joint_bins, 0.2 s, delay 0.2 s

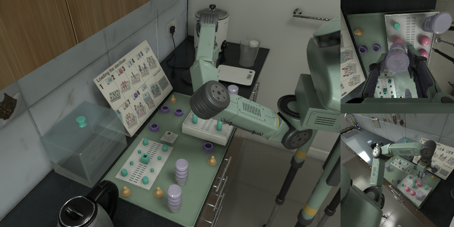R joints -30 118 65 105 56 104 19, 565 -210 1076, 0 1 -100, -97 26 1, 45. Torso joints 617. Base. Camera 461 786 1701, 20 -75 -64, -97 -24 -2

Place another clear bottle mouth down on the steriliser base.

139 126 131 125 131 128 122 86 128 128 128 128
